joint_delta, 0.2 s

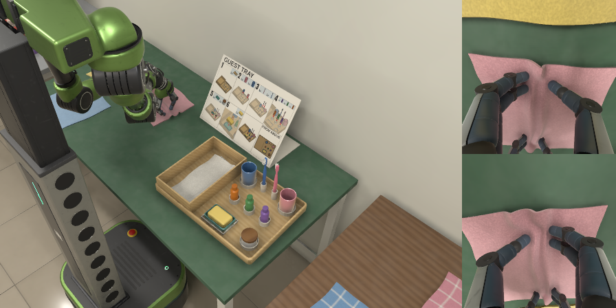R joints -51 30 49 -38 -59 -111, 496 206 18, 0 1 -100, -100 7 0, 29, tips 0 -22 144, 12 23 145, -12 23 146. L joints 24 1 89 22 -56 145, 508 376 18, 0 0 -100, 100 -7 0, 29, tips 0 23 144, 12 -24 146, -12 -24 146. Torso joints 687. Base. Camera -369 -1073 1312, 49 49 -72, 71 -70 0

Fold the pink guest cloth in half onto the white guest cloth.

R501502492498504504480t500512496i500489498m500490498 L499502493501504500478t500487496i500510498m500510498 B500500500
